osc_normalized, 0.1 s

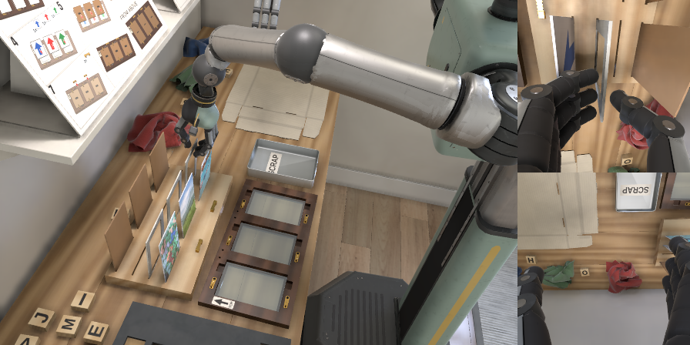R 530 -281 408, 0 0 -100, 0 100 0, 126, tips 0 -75 145, 23 74 147, 0 74 147, -23 74 147. L 666 -13 160, 17 0 -99, 98 -5 17, 13, tips 0 16 145, 23 -14 147, 0 -14 147, -23 -14 146. Base. Camera 414 912 963, 6 -73 -68, -99 -15 8

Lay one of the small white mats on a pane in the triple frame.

[0.000, 0.000, 0.000, 0.000, 0.000, 0.000, -1.00, 0.000, 0.000, 0.000, 0.000, 0.000, 0.000, 0.000, 0.000, 0.000, 0.000, 0.000, 0.000, 0.000, 0.000, 0.000, 0.000, 0.000, 0.000, 0.85, 0.000, -0.015, -0.003, 0.000, 0.007, 0.003, 0.000, 0.019, -0.007, 0.000, 0.010, -0.005, 0.000, 0.000, 0.000]
